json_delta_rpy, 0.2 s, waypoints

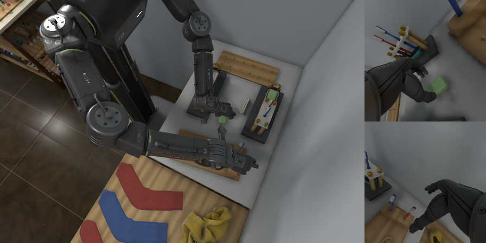R 671 -228 238, -4 22 -98, 99 15 0, 81, tips 12 -10 103, 20 90 104, 6 89 105, -8 34 55, -18 33 50. L 537 -11 61, -7 20 -98, -95 -33 0, 47, tips 13 -9 104, 20 -69 105, 5 -69 105, -9 -34 56, -18 -32 50. Base. Camera 613 -443 978, -25 32 -92, 88 46 -8

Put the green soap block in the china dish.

{"right": {"position": {"x": 0.3, "y": -0.1, "z": -0.3}, "thumb": {"thumb_x": 0.0, "thumb_y": -0.1, "thumb_z": 0.1}, "index": {"index_x": -0.1, "index_y": 0.0, "index_z": 0.1}, "middle": {"middle_x": 0.0, "middle_y": 0.2, "middle_z": 0.0}, "ring": {"ring_x": 0.1, "ring_y": -0.2, "ring_z": -0.9}, "little": {"little_x": -0.1, "little_y": 0.0, "little_z": -0.3}}, "left": {"position": {"x": -0.2, "y": 0.4, "z": -2.8}, "rotation": {"roll": 0.0, "pitch": -0.1, "yaw": -0.2}, "thumb": {"thumb_x": 0.1, "thumb_y": 0.4, "thumb_z": 0.4}, "index": {"index_x": 0.0, "index_y": -0.1, "index_z": 0.0}, "middle": {"middle_x": 0.0, "middle_y": 0.1, "middle_z": -0.7}, "ring": {"ring_x": -0.2, "ring_y": 0.0, "ring_z": -0.2}, "little": {"little_x": 0.1, "little_y": -0.8, "little_z": 0.0}}, "base": {"forward": 0.0, "left": -0.1, "turn_left": 0.0}}
